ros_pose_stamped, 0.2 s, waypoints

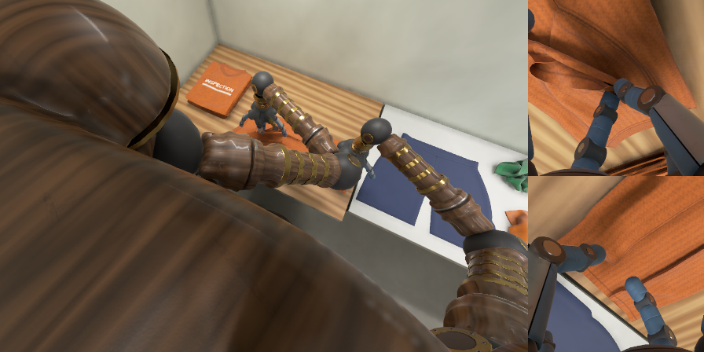R 533 -49 908, -1 0 -100, 96 27 0, 40, tips 0 -30 179, 145 0 158, 0 30 179, -146 0 157. L 494 361 883, -1 0 -100, -92 -38 0, 0, tips 0 10 182, 115 0 177, 0 -7 183, -116 0 177. Base. Head 38 70. Camera 80 32 1657, 26 21 -94, 61 -79 0
right_pose: {position: {x: 0.5330, y: -0.0494, z: 0.9083}, orientation: {x: -0.604, y: -0.797, z: 0.000, w: 0.004}}
right_gripper: {position: 0.0397}
right_thumb: {thumb_x: 0.0000, thumb_y: -0.0297, thumb_z: 0.1789}
right_index: {index_x: 0.1451, index_y: 0.0000, index_z: 0.1585}
right_middle: {middle_x: 0.0000, middle_y: 0.0297, middle_z: 0.1788}
right_ring: {ring_x: -0.1458, ring_y: 0.0000, ring_z: 0.1573}
left_pose: {position: {x: 0.4943, y: 0.3608, z: 0.8834}, orientation: {x: -0.831, y: 0.556, z: 0.003, w: 0.000}}
left_gripper: {position: 0.0000}
left_thumb: {thumb_x: 0.0000, thumb_y: 0.0096, thumb_z: 0.1821}
left_index: {index_x: 0.1153, index_y: 0.0000, index_z: 0.1771}
left_middle: {middle_x: -0.0005, middle_y: -0.0074, middle_z: 0.1827}
left_ring: {ring_x: -0.1157, ring_y: 0.0000, ring_z: 0.1771}
base: {forward: 0.0000, left: 0.0000, turn_left: 0.000}
head: {pan: 0.655, tilt: 1.227}

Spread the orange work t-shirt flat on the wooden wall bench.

right_pose: {position: {x: 0.5330, y: -0.0493, z: 0.9083}, orientation: {x: -0.604, y: -0.797, z: 0.000, w: 0.004}}
right_gripper: {position: 0.0400}
right_thumb: {thumb_x: 0.0000, thumb_y: -0.0294, thumb_z: 0.1793}
right_index: {index_x: 0.1465, index_y: 0.0000, index_z: 0.1578}
right_middle: {middle_x: 0.0000, middle_y: 0.0294, middle_z: 0.1789}
right_ring: {ring_x: -0.1459, ring_y: 0.0000, ring_z: 0.1572}
left_pose: {position: {x: 0.4922, y: 0.3600, z: 0.8810}, orientation: {x: -0.833, y: 0.553, z: -0.008, w: 0.010}}
left_thumb: {thumb_x: 0.0000, thumb_y: -0.0221, thumb_z: 0.1604}
left_index: {index_x: 0.1152, index_y: 0.0000, index_z: 0.1771}
left_middle: {middle_x: -0.0004, middle_y: 0.0364, middle_z: 0.1519}
left_ring: {ring_x: -0.1154, ring_y: 0.0000, ring_z: 0.1772}
base: {forward: 0.0001, left: 0.0001, turn_left: 0.000}
